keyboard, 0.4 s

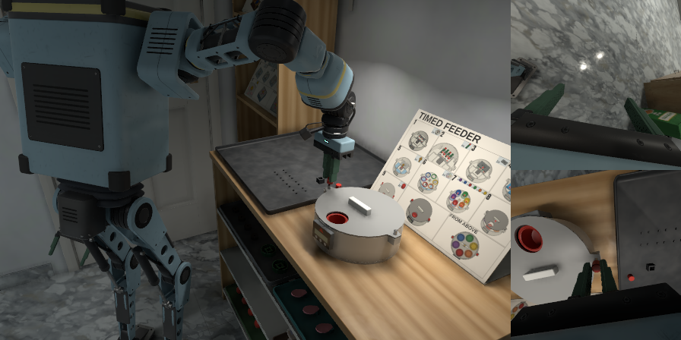R 200 526 941, -3 100 -4, -49 2 87, 16. L -741 996 1159, -37 76 -53, -91 -41 5, 110. Base. Camera 1454, -1 47 88, 100 1 0

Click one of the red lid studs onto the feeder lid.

R> a1 f3 s1 j1 x7
